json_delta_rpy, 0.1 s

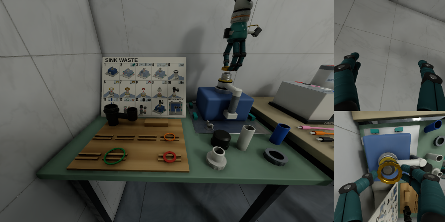R 518 -515 222, -2 -3 -100, -88 48 1, 50, tips 0 -34 145, 12 33 146, -12 34 147. L 357 34 901, 91 40 -10, 0 -22 -97, 126, tips 0 75 145, 12 -74 147, -12 -74 147. Base. Head -27 29. Camera 186 -42 280, 78 -40 -48, -46 -89 0

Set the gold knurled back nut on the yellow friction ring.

{"right": {"position": {"x": 0.9, "y": -0.4, "z": -1.9}, "grip": 0.28}}
